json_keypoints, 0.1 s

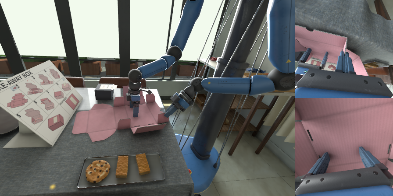R 479 -38 15, 2 0 -100, -2 100 0, 93. L 325 102 62, 65 -3 -76, -2 100 -5, 2. Base. Camera 626 643 489, -28 -83 -48, -96 28 7
{"right": {"points": [477.0, -38.0, 135.0, 480.1, -95.0, 15.2, 478.2, 18.1, 14.8]}, "left": {"points": [247.7, 105.4, 153.7, 324.9, 112.6, 61.5, 325.3, 90.7, 62.7]}, "base": [0.0, 0.0, 0.000]}

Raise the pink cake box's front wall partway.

{"right": {"points": [476.6, -36.5, 127.8, 480.0, -96.0, 9.2, 478.8, 17.7, 6.6]}, "left": {"points": [273.2, 104.1, 169.9, 335.9, 111.0, 67.3, 336.5, 91.0, 68.3]}, "base": [-0.1, -0.1, 0.000]}
